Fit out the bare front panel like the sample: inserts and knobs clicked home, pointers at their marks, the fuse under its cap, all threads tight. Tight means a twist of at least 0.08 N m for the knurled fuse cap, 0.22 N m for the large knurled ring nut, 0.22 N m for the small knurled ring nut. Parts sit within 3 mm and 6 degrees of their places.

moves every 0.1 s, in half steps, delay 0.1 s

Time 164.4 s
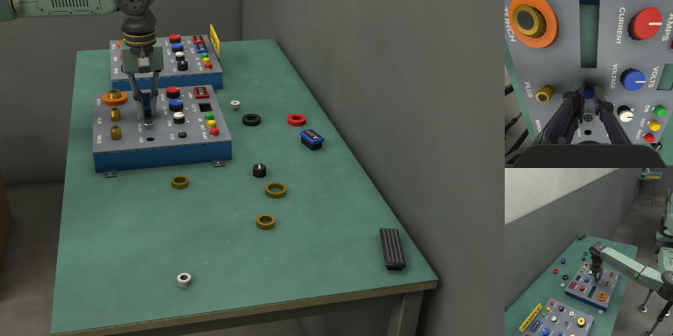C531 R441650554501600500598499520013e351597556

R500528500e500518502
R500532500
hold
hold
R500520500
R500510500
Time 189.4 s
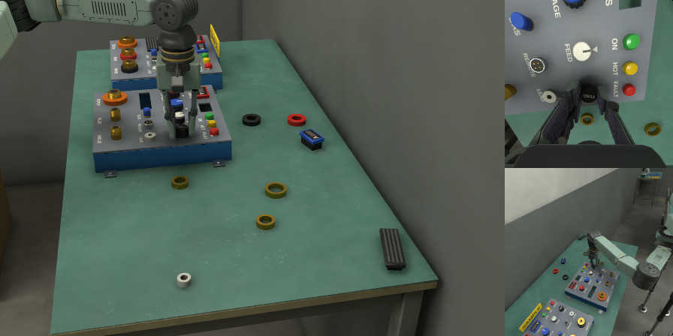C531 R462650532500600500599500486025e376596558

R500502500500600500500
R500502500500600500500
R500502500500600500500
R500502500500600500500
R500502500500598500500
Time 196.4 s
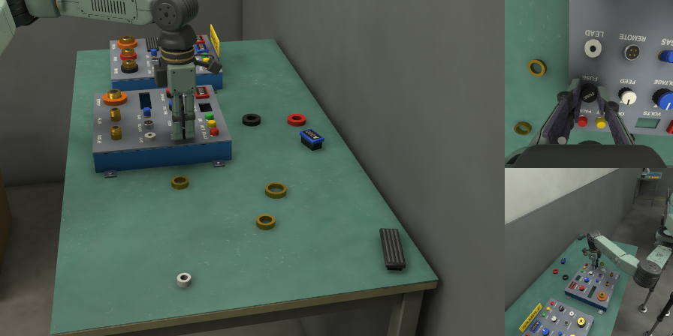C531 R462650532500600500482500598025e376591558

R500500500500606500500
R498502500500606500500
R498502500500608500500
R498502500500608500500e500526504
R498502500500608500500
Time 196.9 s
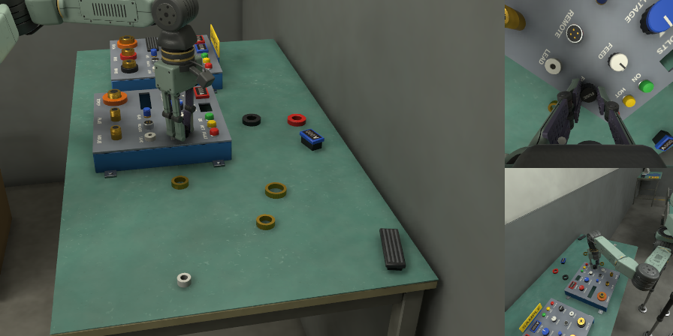C531 R462650532500600500572500570025e376596558

R498502500500606500500
R498502500500606500500
R498502500500606500500
R498502500500606500500
R498502500500608500500
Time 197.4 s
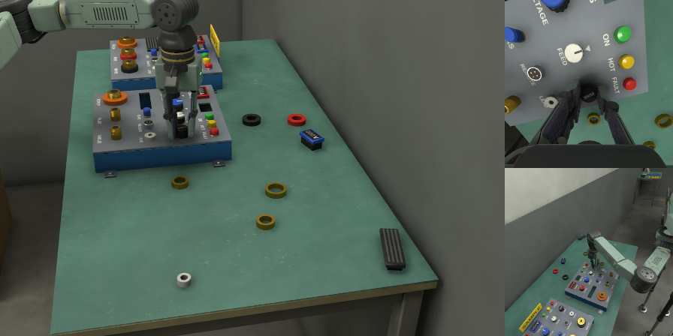C531 R462650532500600500598500479025e377601559

R500502502500608500500e496490500
R500502502500604500500
R500502502500606500500
R500502502500606500500
R500500502500590500500
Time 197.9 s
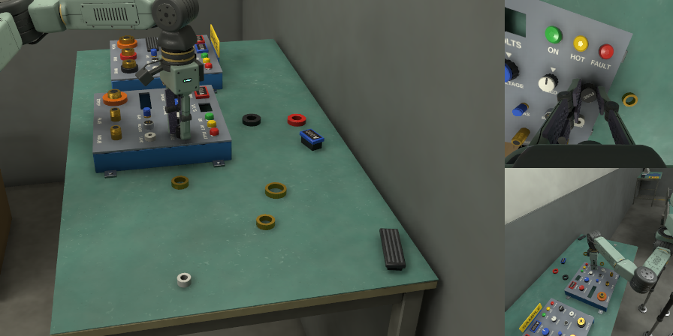C531 R462650532500600500528500404025e377602559

R500500502500570500500
R500500502500540500500
hold
hold
hold
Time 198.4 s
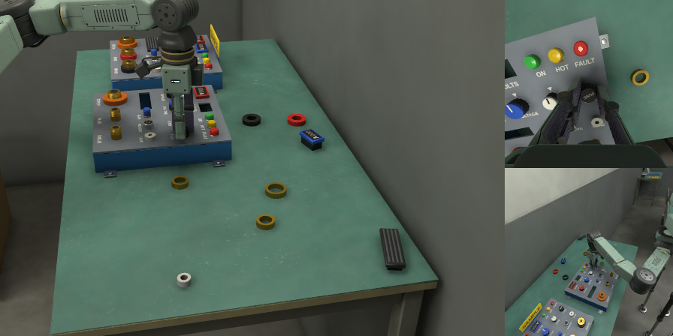C531 R462650532500600500494500400025e377604559

R500500502500500500510
R500500502500500500509
hold
hold
hold
hold
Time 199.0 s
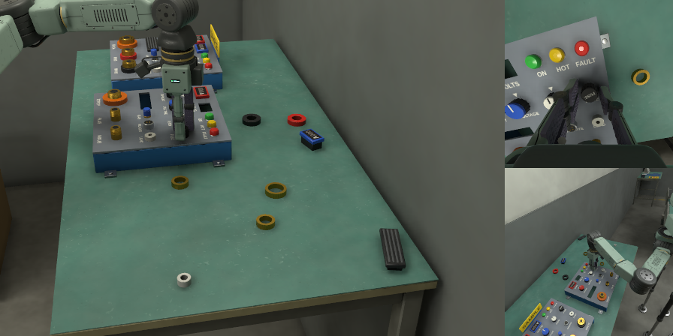C531 R462650532500600500494500400034e377604559

R500500498500484500500
R500500498500456500500
R500500500500428500500
R500500502500408500500
R500500500500396500500
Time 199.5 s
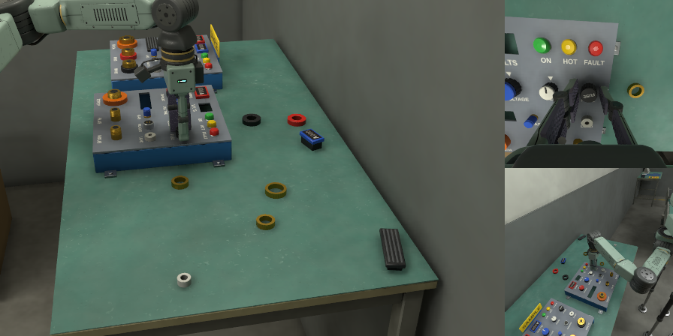C531 R462650532500600500532500405034e377602559

R500500500500394500500
R500500500500394500500
R500500500500394500500
R500500500500394500500
R500500500500392500500
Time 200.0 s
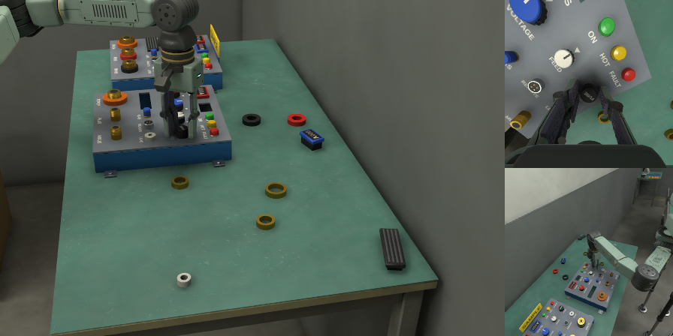C531 R462650532500600500599500484034e376597558

R500500500500392500500
R500500500500392500500
R500500500500392500500
R500500500500394500500
R500500500500394500500
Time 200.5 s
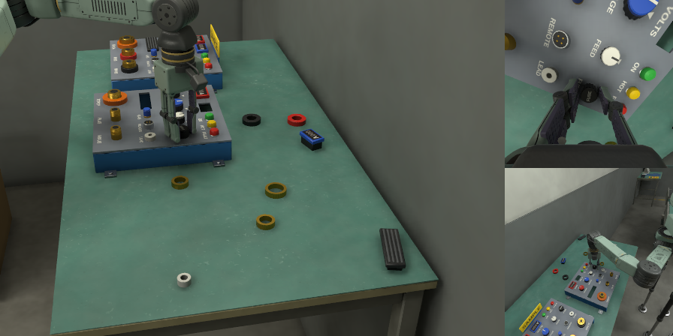C531 R462650532500600500574500568034e376592558

R500500500500394500500
R500500500500390500500
R500500500500392500500
R500500500500394500500
R500500500500394500500
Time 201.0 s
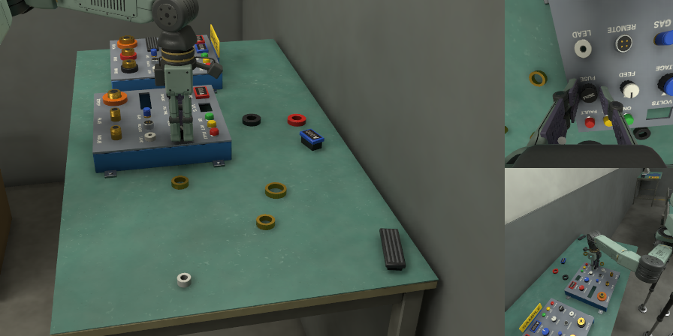C531 R462650532500600500484500599034e375585556

R500498500500394500500e497476494
R500500500500394500500
R500500500500394500500e500504502
R500500500500394500500
R500500500500392500500e500494498
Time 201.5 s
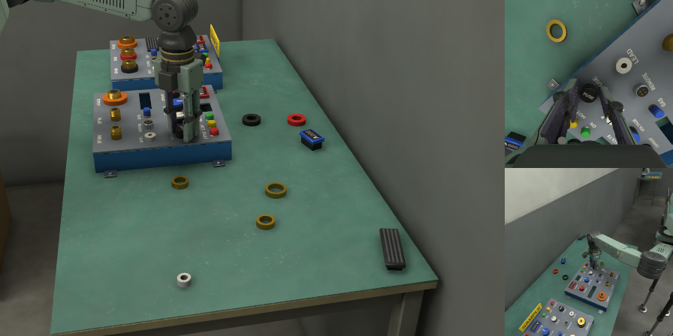C531 R462650532500600500409500542034e375580555

R500500500500392500500e500508502
R500500500500402500500
R500500500500418500500e500494498
R500500500500444500500
R500500500500474500500
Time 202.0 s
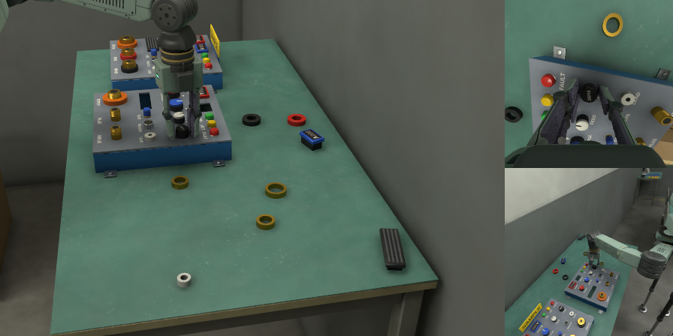C531 R462650532500600500410500457034e375580554

R500500500
hold
R500500500500500500486
R500500500
hold
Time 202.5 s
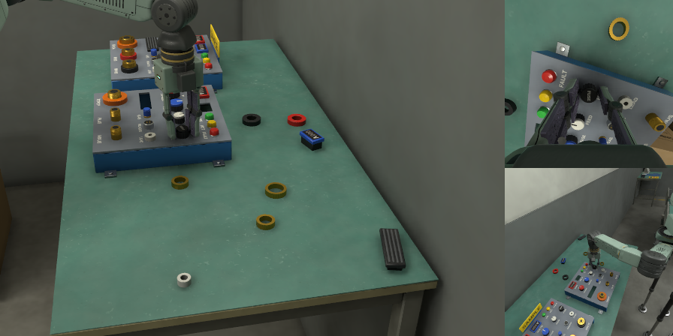C531 R462650532500600500413500452031e375579554

hold
hold
hold
R500500500500500500492
hold
R500500500500516500500
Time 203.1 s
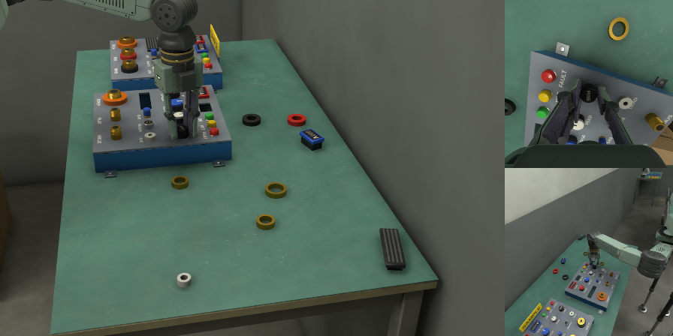C531 R462650532500600500413500452025e375579554

R500500500500544500500
R500500500500570500500
R500500500500586500500
R500500500500594500500
R500500500500598500500
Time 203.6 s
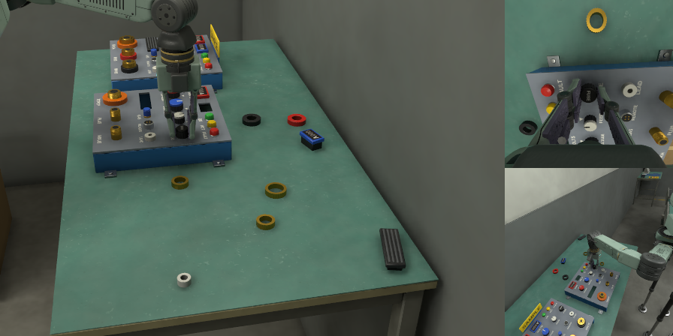C531 R462650532500600500400500504025e375584556

R500500500500598500500
R500500500500596500500
R500500500500598500500e503530506
R500500500500598500500
R500500500500598500500
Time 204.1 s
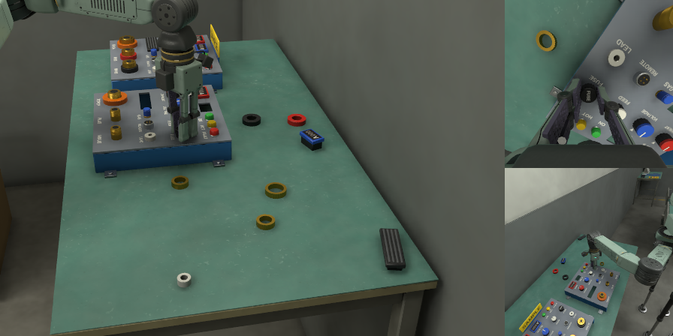C531 R462650532500600500434500575025e375589557

R500500500500596500500
R500500500500596500500
R500500500500596500500
R500500500500598500500
R498500500500600500500
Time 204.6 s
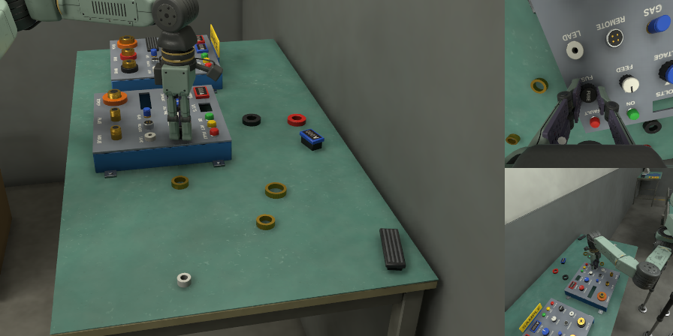C531 R462650532500600500526500597025e376595558

R498500500500598500500
R498500500500594500500
R498500500500590500500
R498500500500584500500
R498500500500576500500e502522502
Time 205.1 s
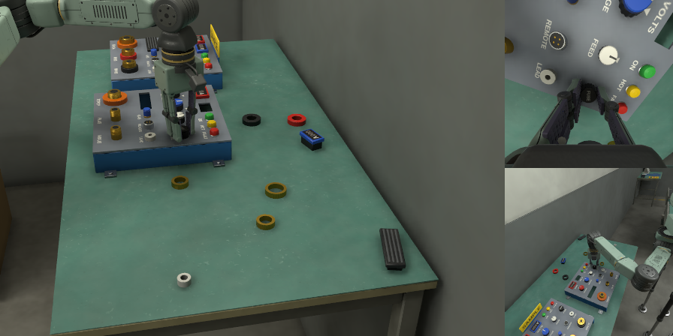C531 R462650532500600500591500542025e377599559

R498500500500568500500
R498500500500560500500
R498500500500556500500
R500500500500552500500
R500500500500546500500
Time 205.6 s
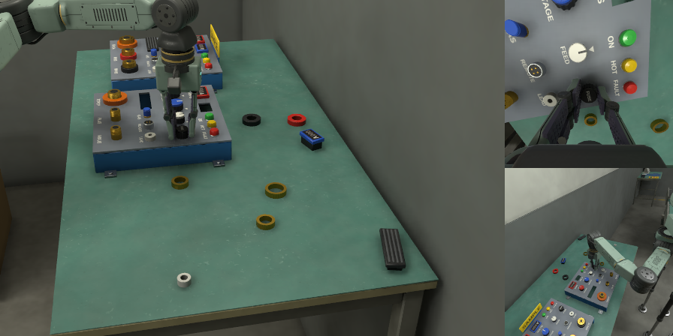C531 R462650532500600500600500492026e377602559

R500500502500534500500
R500500502500518500500
hold
hold
R498500500500502500511
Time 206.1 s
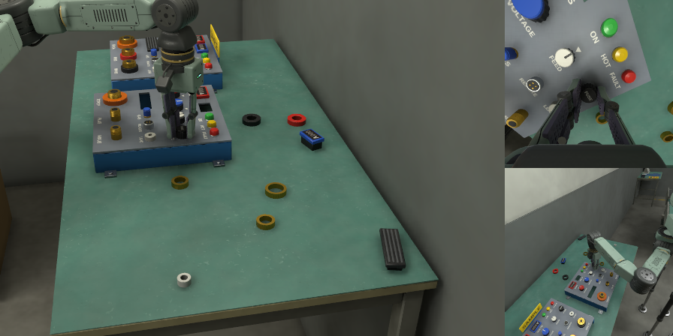C531 R462650532500600500595500468025e377603559

hold
hold
hold
R502500500
hold
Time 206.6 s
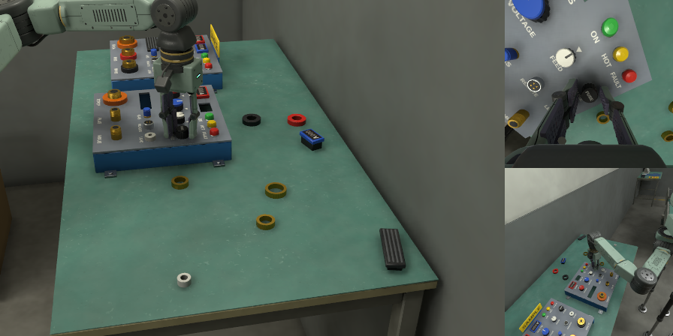C531 R462650532500600500595500468036e377603559

hold
hold
R500486500500498500500
R500468500500494500500
R507450495500484500500e507442493
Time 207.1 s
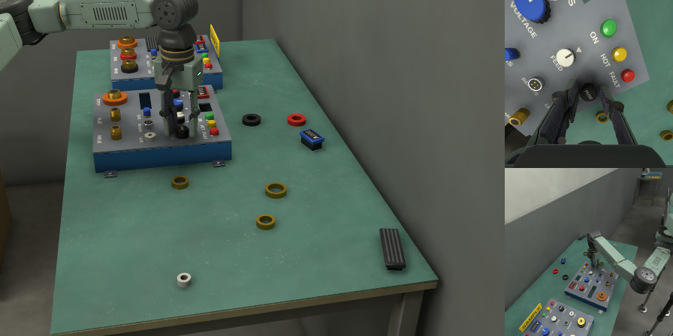C531 R462647532500600500595500469036e377601559

R520442486500472500520e520424488
R544460469500466500500
R566484453500466500500
R579502445500466500500
R581510445500466500500
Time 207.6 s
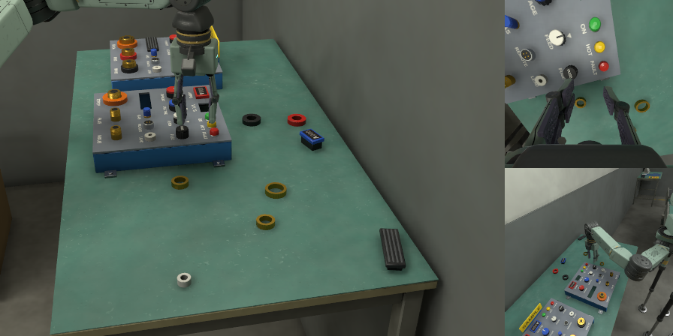C531 R475639523500600500600500498056e392589555

R577516447500466500500
R577520447500466500500
R577524449500466498500
R577528447500464498500
R575534446500464498500
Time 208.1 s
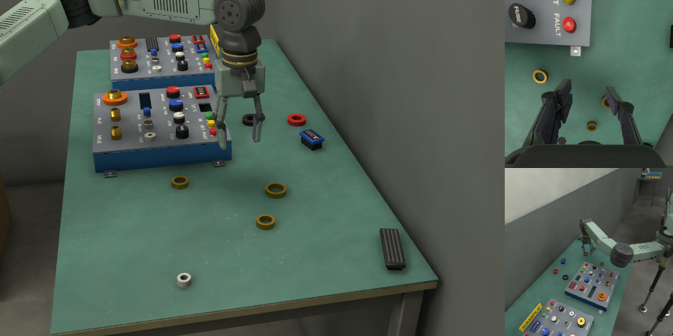C531 R494644510500600500596501527056e410588548

R570540452500466498500
R559544461500466498500
R544542471500466498500
R524534483500472498500
R511526493500478498500
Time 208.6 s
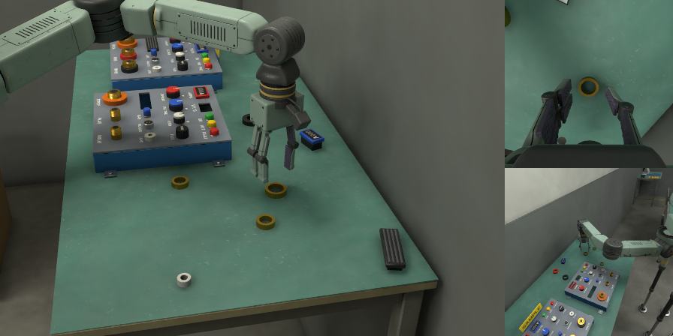C531 R509654499500600500583500556056e427592539

R504516496
hold
R500500500500500500500
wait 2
R496508498
R494516497
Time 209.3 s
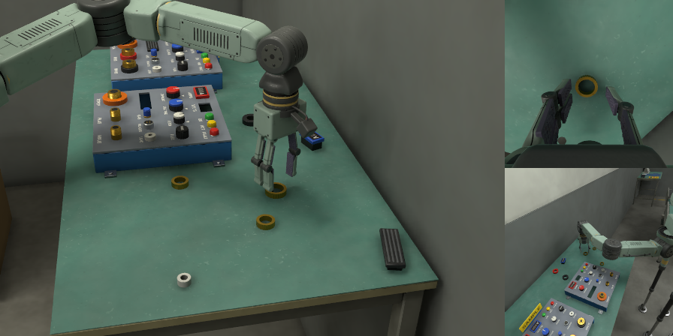C531 R510657498500600500579500562056e429593538

R496522498
R500522500
R502518500
R500514500
R500508500
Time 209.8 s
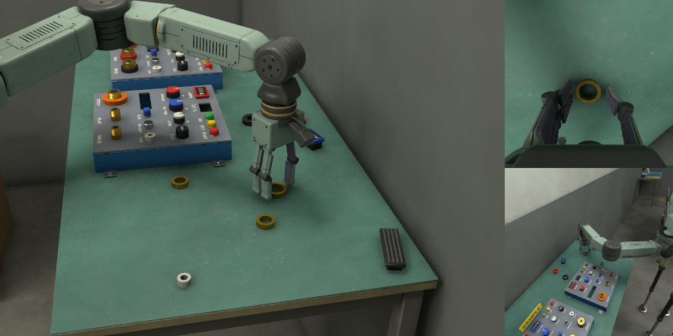C531 R510662498500600500579500562056e429596538

hold
hold
R500500500500500500460
R500500500500500500460
R500500500500500500460
R500500500500500500460
